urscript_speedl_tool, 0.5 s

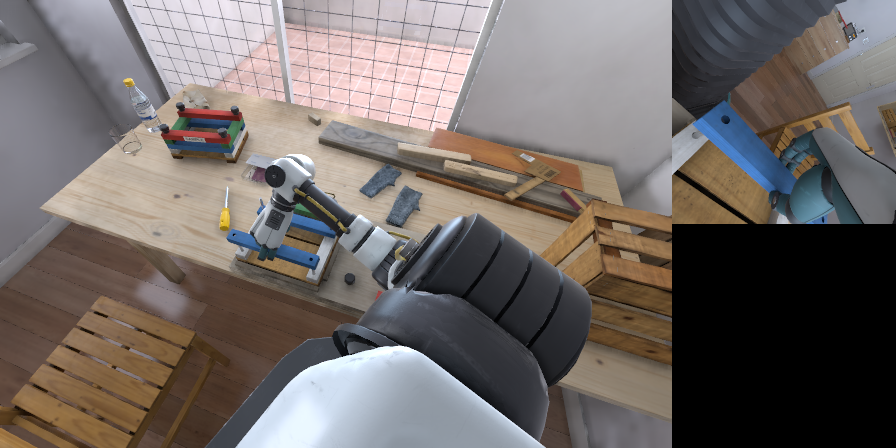R -164 649 397, -28 95 14, -34 4 -94, 26, tips 15 27 124, 23 68 125, 6 68 125, -10 43 56, -22 42 51. Base. Head -51 54. Camera 793, 0 81 59, 100 0 0

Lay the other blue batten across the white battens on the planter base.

speedl(in_tool([0.000, 0.003, 0.046, -0.09, -0.01, 0.00]), a=5)
rq_move(227)
set_thumb([0.000, 0.000, 0.000])
set_index([0.000, 0.000, 0.000])
set_middle([0.000, 0.000, 0.000])
set_ring([0.000, 0.000, 0.000])
set_little([0.000, 0.000, 0.000])
set_base([0.000, 0.000, 0.000])
set_head([0.00, 0.00])
